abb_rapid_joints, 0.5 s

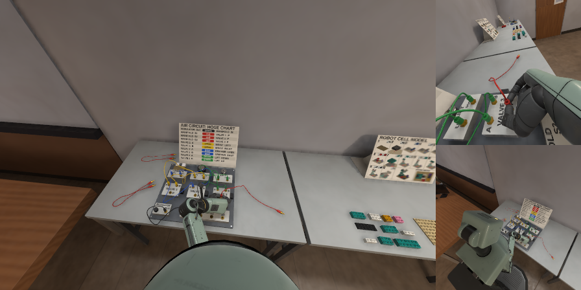R joints -25 -5 102 -50 -89 147, 541 5 55, 72 -10 -68, -26 -95 -14, 1, tips 20 41 129, 24 68 131, 8 54 76, -13 52 67. Torso joints 755. Base. Head 3 44. Camera 112 4 889, 72 4 -70, 5 -100 0
MoveAbsJ [-25.5,-4.5,101.7,-50.3,-88.9,147.1], vmax, fine, tool0;
g_MoveTo 1.3;
Set_thumb [19.6,41.0,128.6];
Set_index [24.3,68.4,131.3];
Set_middle [8.2,54.4,75.6];
Set_ring [-13.5,52.3,67.2];
Set_torso [755.0];
Set_base [0.0,0.0,0.0];
Set_head [3.0,44.1];

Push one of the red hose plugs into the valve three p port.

MoveAbsJ [-24.8,-3.3,101.7,-48.4,-91.4,143.6], vmax, fine, tool0;
g_MoveTo 0.0;
Set_thumb [20.6,46.5,126.4];
Set_index [25.4,61.3,127.3];
Set_middle [8.2,54.3,75.7];
Set_ring [-13.5,52.3,67.3];
